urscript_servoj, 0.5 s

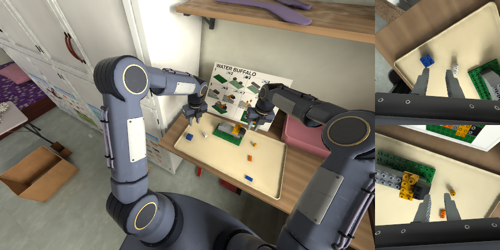R joints -11 49 4 70 -24 68 9, 578 -113 947, 0 0 -100, 26 -97 0, 25. L joints -10 35 -3 91 -22 59 67, 502 172 950, 0 0 -100, 72 -69 0, 31. Torso joints 511. Base. Camera 44 28 1519, 58 23 -78, 37 -93 0
servoj([-0.1929, 0.8549, 0.0666, 1.2170, -0.4246, 1.1857, 0.1592]) # right
rq_move(198) # right
servoj([-0.1830, 0.6034, -0.0458, 1.5924, -0.3795, 1.0296, 1.1661]) # left
rq_move(183) # left
set_torso([0.511])
set_base([0.000, 0.000, 0.0000])

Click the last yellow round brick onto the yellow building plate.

servoj([-0.1085, 0.8281, 0.0033, 1.3970, -0.4233, 0.9944, 0.2509]) # right
rq_move(182) # right
set_base([0.000, 0.000, 0.0005])
